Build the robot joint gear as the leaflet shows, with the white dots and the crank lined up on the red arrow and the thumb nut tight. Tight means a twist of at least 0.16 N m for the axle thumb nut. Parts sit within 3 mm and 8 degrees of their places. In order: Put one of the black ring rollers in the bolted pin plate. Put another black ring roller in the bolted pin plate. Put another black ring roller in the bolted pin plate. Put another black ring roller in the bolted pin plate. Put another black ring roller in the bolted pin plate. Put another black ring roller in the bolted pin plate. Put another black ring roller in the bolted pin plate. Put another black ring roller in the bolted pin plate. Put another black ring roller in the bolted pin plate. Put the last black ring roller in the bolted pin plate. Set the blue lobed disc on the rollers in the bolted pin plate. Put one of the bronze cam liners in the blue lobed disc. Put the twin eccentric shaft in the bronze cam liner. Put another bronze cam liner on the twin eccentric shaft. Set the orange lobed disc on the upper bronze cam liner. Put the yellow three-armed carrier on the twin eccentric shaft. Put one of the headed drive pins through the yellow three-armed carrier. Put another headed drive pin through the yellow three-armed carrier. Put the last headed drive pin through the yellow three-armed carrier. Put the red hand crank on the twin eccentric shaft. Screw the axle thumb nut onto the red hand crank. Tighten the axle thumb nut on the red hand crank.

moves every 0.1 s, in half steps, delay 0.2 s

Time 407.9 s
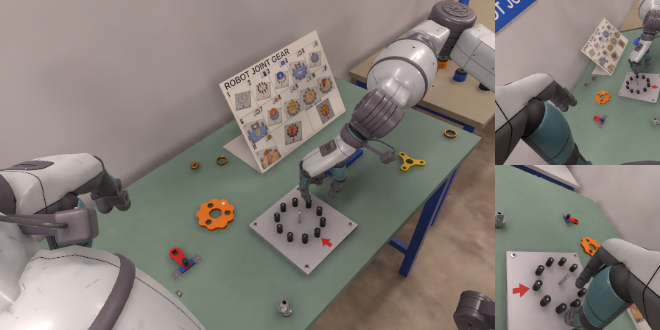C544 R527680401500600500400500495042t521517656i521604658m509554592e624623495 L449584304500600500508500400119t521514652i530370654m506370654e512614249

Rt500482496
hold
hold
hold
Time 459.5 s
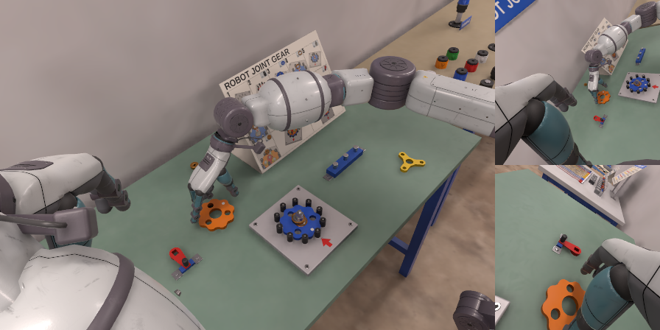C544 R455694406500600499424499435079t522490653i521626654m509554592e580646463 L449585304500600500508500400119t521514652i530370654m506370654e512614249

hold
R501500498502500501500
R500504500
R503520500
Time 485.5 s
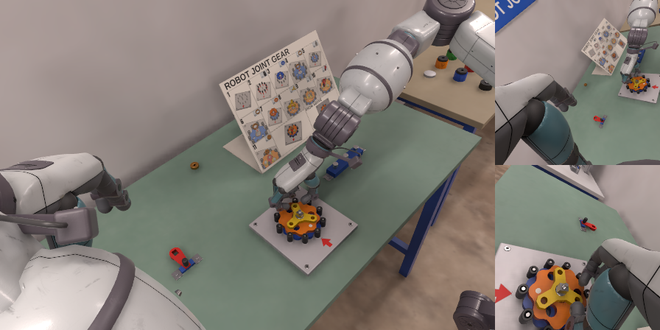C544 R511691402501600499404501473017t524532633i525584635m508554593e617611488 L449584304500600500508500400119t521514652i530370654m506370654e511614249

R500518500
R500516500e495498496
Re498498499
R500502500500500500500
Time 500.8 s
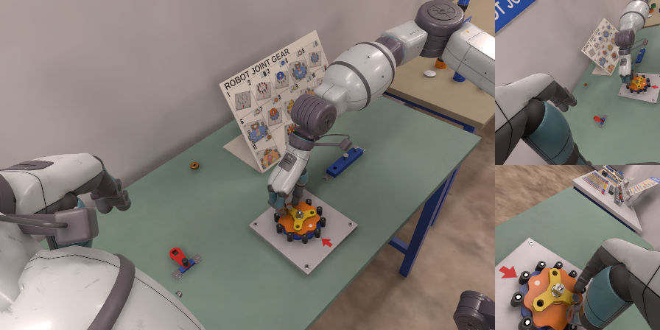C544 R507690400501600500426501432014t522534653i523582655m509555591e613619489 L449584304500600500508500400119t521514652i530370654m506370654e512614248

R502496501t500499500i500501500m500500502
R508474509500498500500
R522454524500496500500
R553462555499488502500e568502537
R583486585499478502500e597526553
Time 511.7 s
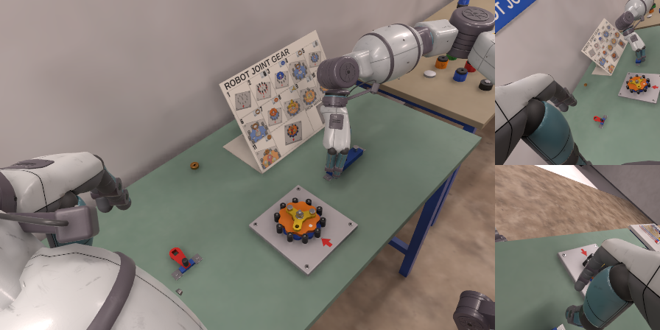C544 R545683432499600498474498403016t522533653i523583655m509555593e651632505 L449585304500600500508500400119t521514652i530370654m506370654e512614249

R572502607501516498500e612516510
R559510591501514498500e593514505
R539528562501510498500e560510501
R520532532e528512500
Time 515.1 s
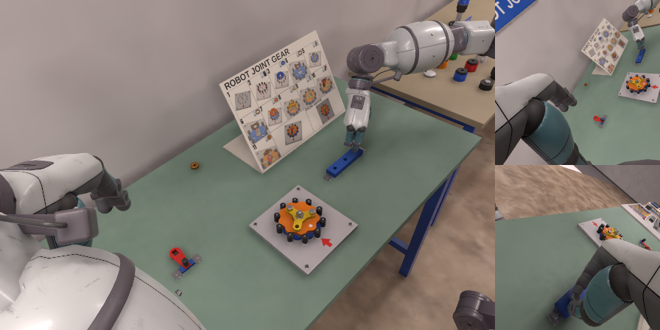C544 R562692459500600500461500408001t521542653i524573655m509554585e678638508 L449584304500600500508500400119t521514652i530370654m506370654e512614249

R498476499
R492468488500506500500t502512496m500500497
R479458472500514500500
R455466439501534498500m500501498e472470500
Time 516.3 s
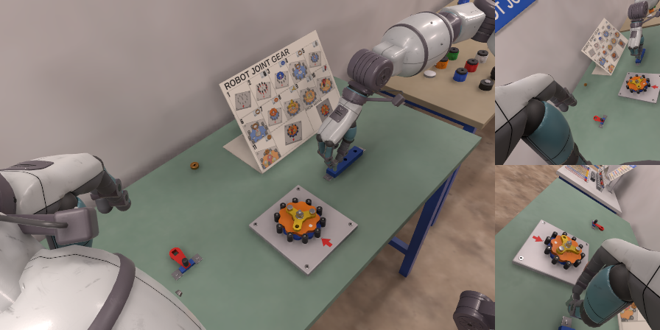C544 R537677424502600500411502455001t521542653i524573655m509555579e650615502 L449584304500600500508500400119t521514652i530370654m506370654e512614249

R426490399502558504500e353504447
R423490393500562503500e339508430
R427494397500558503500e348500419
R440510413503552503500e371488415
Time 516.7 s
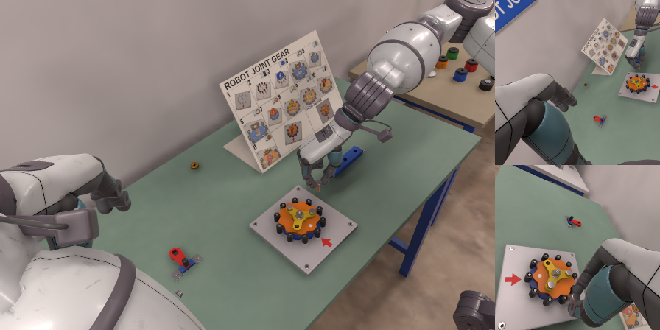C544 R523675403502600500400502495001t521542653i524573655m509555579e620615491 L449584304500600500508500400119t521514652i530370654m506370654e512614249

R460526442503534503500e414494438
R480546470e453512469
R494540495502504501500e482518493
R500520500e493508496
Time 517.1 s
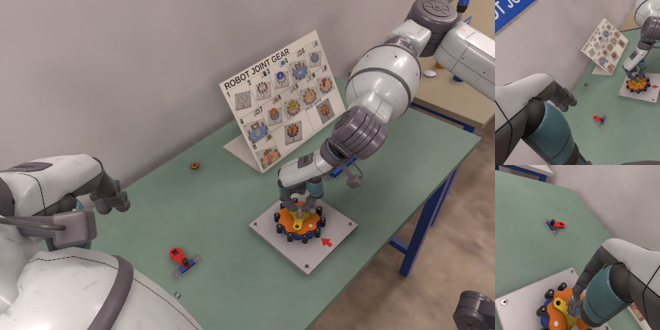C544 R512678387501600499403501525001t521542653i524573655m509555579e601615478 L449585303500600500508500400119t521514652i530370654m506370654e512614249

hold
hold
hold
hold
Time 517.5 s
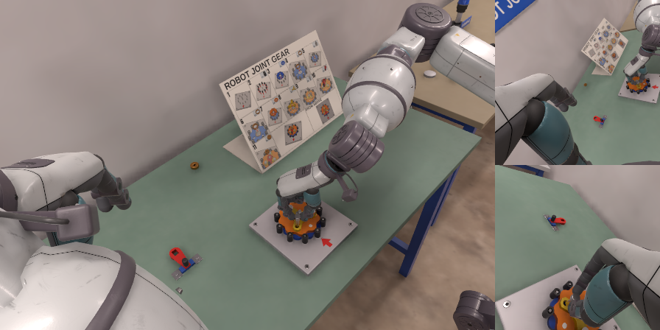C544 R511682387501600500403501526001t521542653i524573655m509555579e600616478 L449584304500600500508500400119t521514652i530370654m506370654e512614249

R497500500500500503500
R494502500499500504500
R497506500
R500508500
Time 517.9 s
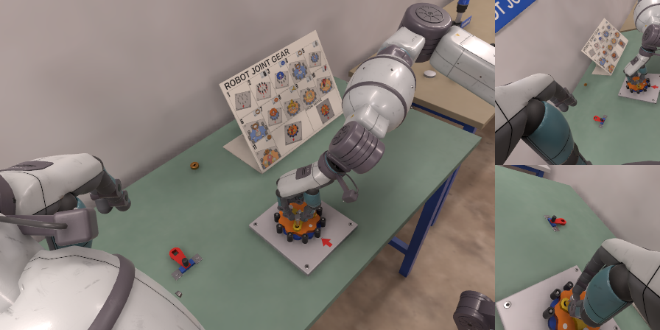C544 R511682386499600500403499526001t521542653i524573655m509555579e600616478 L449584304500600500508500400119t521514652i530370654m506370654e512614249

R500510500
R500510500
hold
Rt503512497m500501500
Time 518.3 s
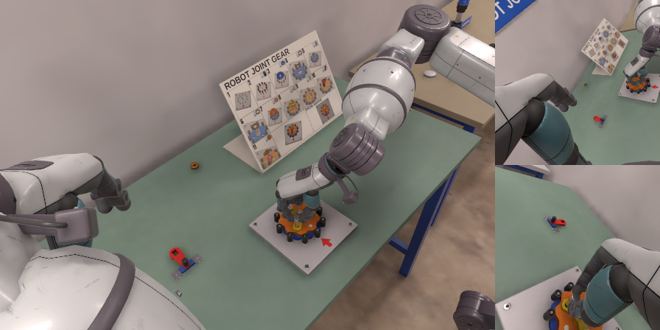C544 R511684386499600500403499526001t521542653i524573655m509555579e600618478 L449584304500600500508500400119t521514652i530370654m506370654e512614249

hold
hold
R499502502
R499504502
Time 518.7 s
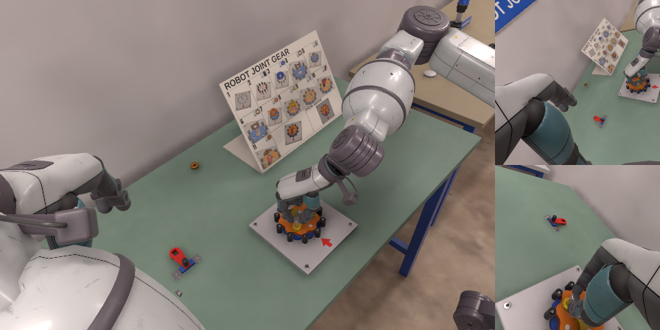C544 R511684386499600499403499526002t522542653i524573655m509556579e599618478 L449584304500600500508500400119t521514652i530370654m506370654e512614249

R500510500
R500516500
R500518500
R500514500
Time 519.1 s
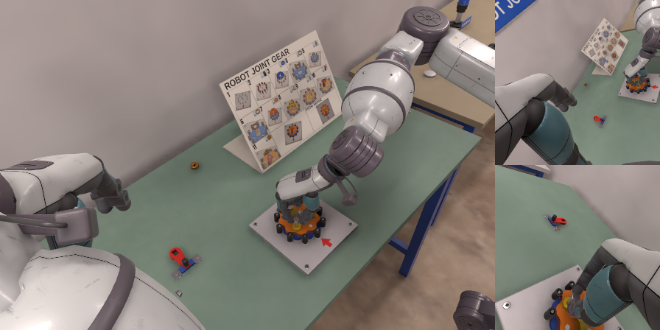C544 R511686386499600499403499526002t522542653i524573655m509556579e599619478 L449584304500600500508500400119t521514652i530370654m506370654e512614249

R500512500
R500510500
R500508500
hold
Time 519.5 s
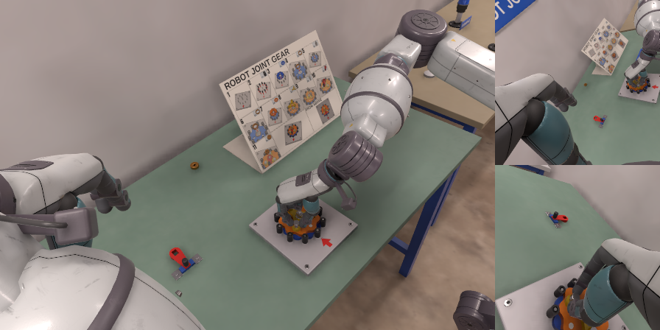C544 R511689386499600500403499526002t522542653i524573655m509556579e599621478 L449584304500600500508500400119t521514652i530370654m506370654e512614249

hold
hold
Rt501506498i501494498
Rt500499500i500499500
Ri500501500
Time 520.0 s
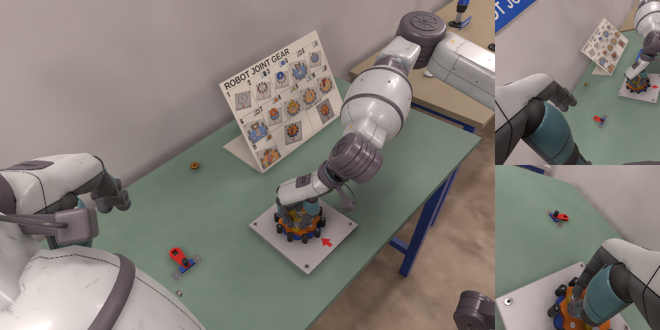C544 R511690386499600499403499526002t522542653i524573655m509556579e599621479 L449584304500600500508500400119t521514652i530370654m506370654e512614249

hold
Rt500499500i500501500
Ri500501500
Rt500495500i499505500m500500501
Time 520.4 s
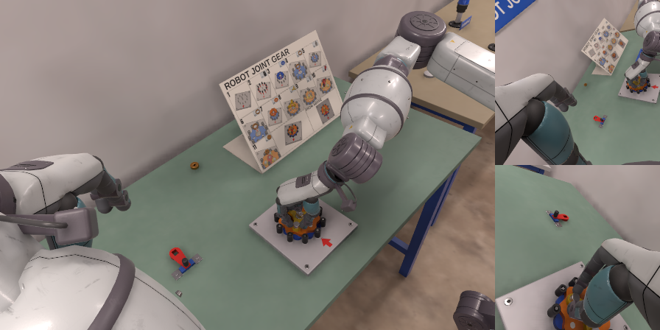C544 R511690386499600499403499526005t522540653i524575655m509556579e599621479 L449584304500600500508500400119t521514652i530370654m506370654e512614249

Rt500493500i499508500m500501504
Rt500495500i499506500m500498508
Rm500496507
Rm499499507
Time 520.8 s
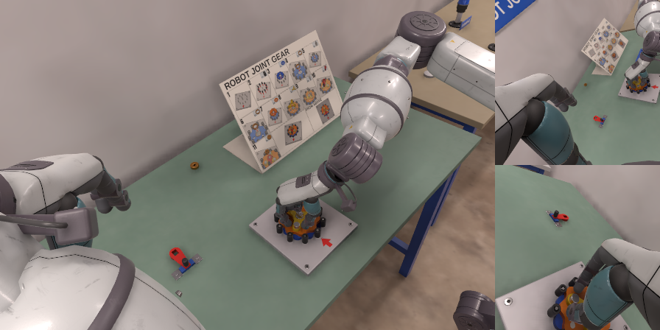C544 R511690386499600500403499526014t521534653i523582655m509556583e599621479 L449584304500600500508500400119t521514652i530370654m506370654e512614249

Rm499500506
Rm500502504
Rm500500503
hold
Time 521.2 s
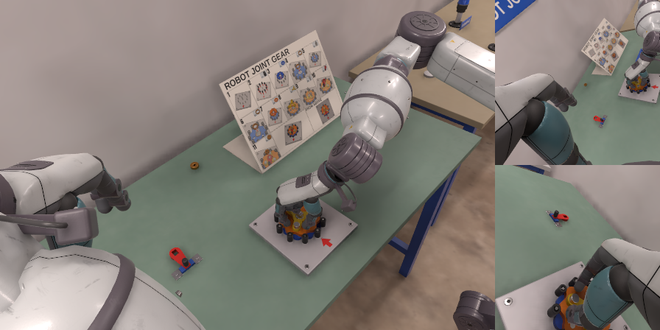C544 R511690386499600499403499526014t521534653i523582655m508554591e599621479 L449584304500600500508500400119t521514652i530370654m506370654e512614249

hold
R491474498e500482494
R477452494500498500500e495472488
R439460483500488500500e477484475
R401486472500478500500e452502457
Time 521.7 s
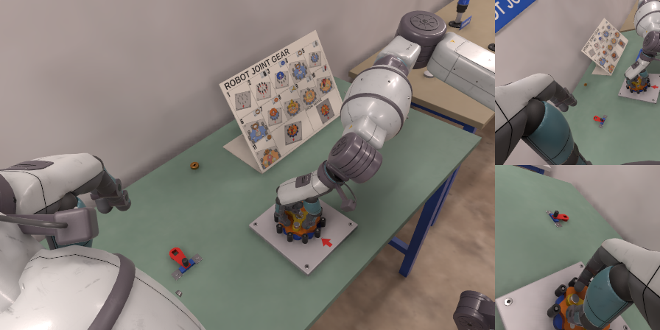C544 R509686386499600499403499526014t521534653i523582655m508554592e598618477 L449585304500600500508500400119t521514652i530370654m506370654e512614249

R378504468501474498500
R371504467500474500500
R374506467499476502500e438528440
R374504467499476504500e441528437
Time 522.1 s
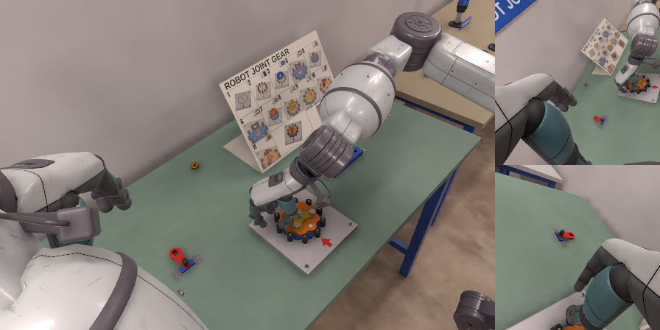C544 R489683380500600500401500511014t521534653i523582655m508554592e587621467 L449584304500600500508500400119t521514652i530370654m506370654e512614248

R374502467499474504500e437528426
R374502467500474503500
R374500467500476503500
R384510468500478503500
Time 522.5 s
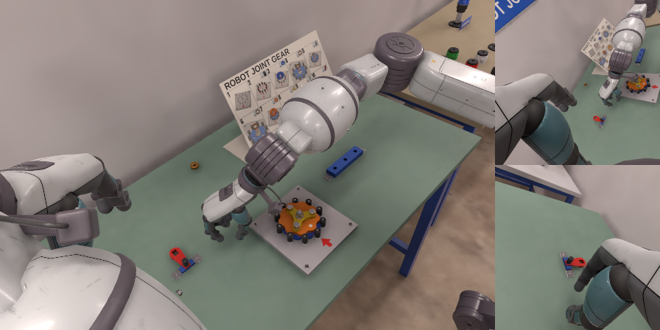C544 R462684374501600500400501492014t521534653i523582655m508554592e573626451 L449584304500600500508500400119t521514652i530370654m506370654e512614249

R410522477499482504500
R445536488499490504500e478530455
R476528498499496504500e490514481
R494510498e497508497
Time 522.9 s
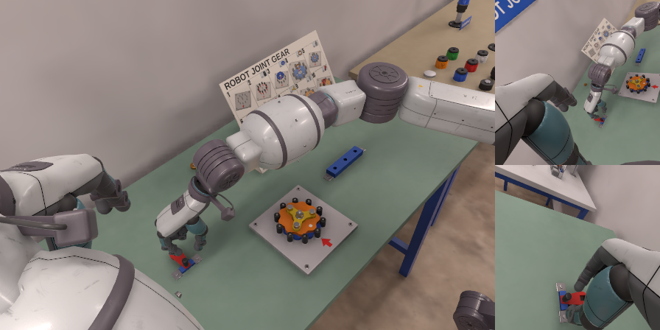C544 R441687367501600499402501478014t521534653i523582655m508554592e564634434 L449585303500600500508500400119t521514652i530370654m506370654e512614249

hold
hold
hold
hold
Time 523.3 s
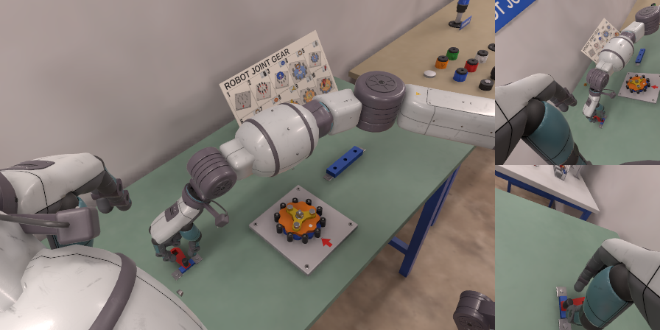C544 R440689367500600499403500477014t521534653i523582655m508554592e563635434 L449584304500600500508500400119t521514652i530370654m506370654e512614249

R502512501503500500500
R502524501
R503532500
R500528500
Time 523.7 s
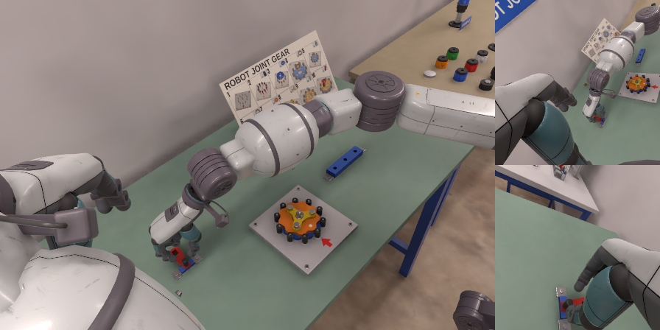C544 R440691367500600500403500477014t521534653i523582655m508554592e563636434 L449584304500600500508500400119t521514652i530370654m506370654e512614249

R500518500
hold
hold
hold
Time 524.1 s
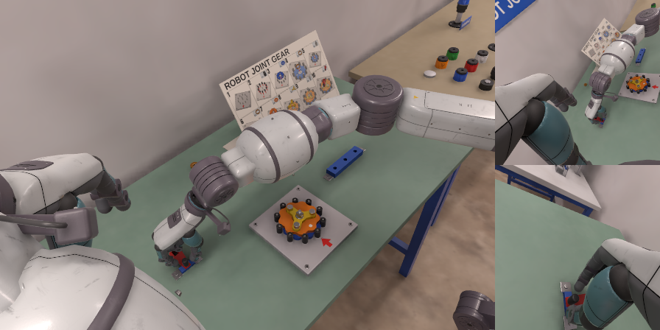C544 R440695367500600500403500477014t521534653i523582655m508554592e563639434 L449585304500600500508500400119t521514652i530370654m506370654e512614249

Rt500502500i500498500
Rt500505500i500494500
hold
Rt500504500i501494500
Rt500504500i501494500
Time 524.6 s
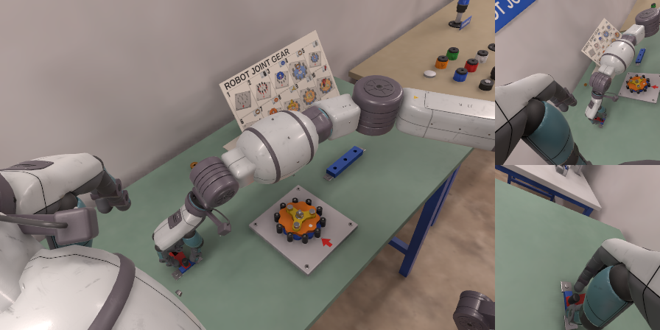C544 R440695367500600500403500477009t522537653i523579655m508554592e563639434 L449584304500600500508500400119t521514652i530370654m506370654e512614249

Rt500504500i501494500
Rt500504500i501494500
Rt500503499i501495498
Rt501512496i502487495m500500497
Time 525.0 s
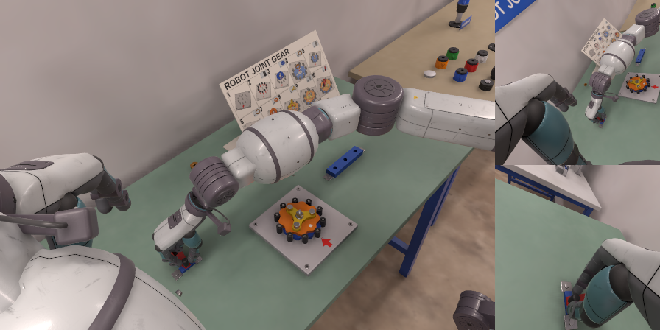C544 R440695367500600500403500477002t522540653i524573656m508554592e563639434 L449584304500600500508500400119t521514652i530370654m506370654e512614249

Rt502521493i503480492m500499496
R502496501t502523492i503478491
R513476503t503523492i504478491m500500496
R529458506m500500496e515468528
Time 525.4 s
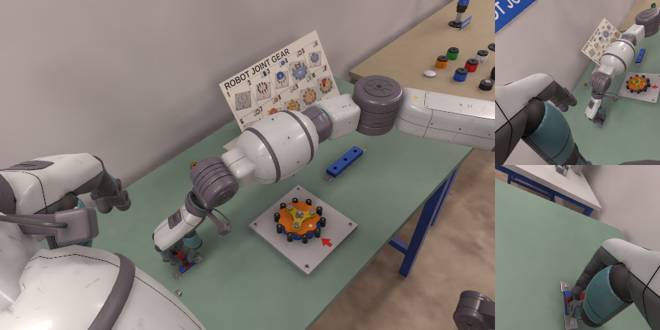C544 R440695367500600500403500477000t521542653i524571655m508554589e563639434 L449585304500600500508500400119t521514652i530370654m506370654e512614249

R564456514500502500500m500500496e534456560
R600466521m500500496e550456587
R619472527500502500500
R623474528498502499500m500500496
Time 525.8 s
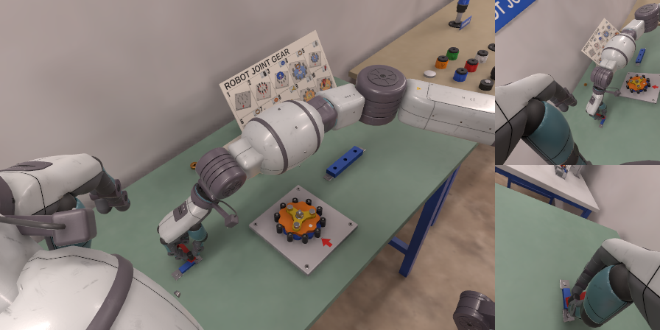C544 R449688369499600501402500478000t521542653i525571655m508553585e570631446 L449585304500600500508500400119t521514652i530370654m506370654e512614248

R622476526498504496500
R621474524m500501497e568470578
R621472524500502497500e568464568
R623474525e571472568
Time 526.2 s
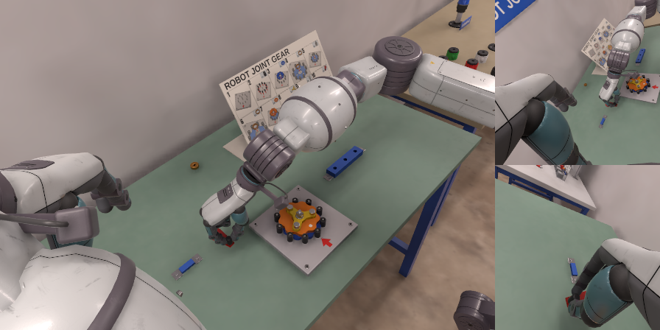C544 R475683375499600500402499480000t521543653i525571655m508554580e584625465 L449585304500600500508500400119t521514652i530370654m506370654e512614249

R622468526500502497500t505522492m500501499e575472563
R624476526e573478556
R619474527500502494500e576476553
R610480522500502494500e572478548
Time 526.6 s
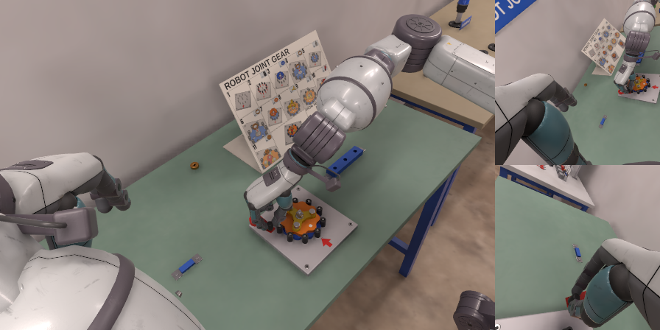C544 R500677380498600500402498482000t521543653i525571655m508555579e600619479 L449585304500600500508500400119t521514652i530370654m506370654e512614249

R579504514500502497500e548498533
R545526509e524510518
R516526503e506514508
Re498502499
